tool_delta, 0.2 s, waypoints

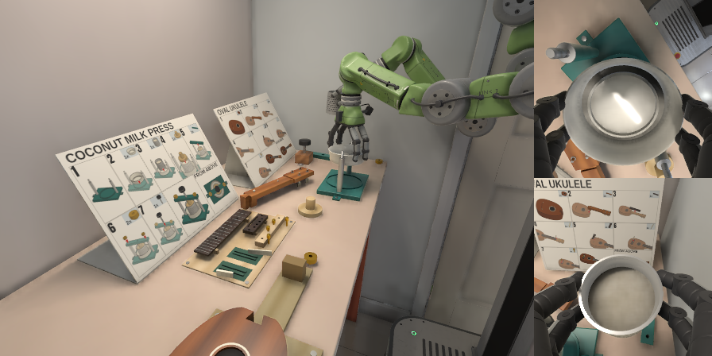R 262 170 1124, -74 62 26, 34 0 94, 70, tips 18 -45 146, 18 41 146, -18 41 147, -18 -45 147. L 257 315 934, 2 100 0, 44 -1 -90, 109, tips 18 64 148, 18 -60 147, -18 -60 147, -18 60 147. Base. Camera 440, 0 40 92, 100 1 0

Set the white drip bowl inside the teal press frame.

R501500499500500500485t500508499i500483497m500483498r500520498 L499501540501500500484t499491502i501518502m501516502r501482502 B500500500
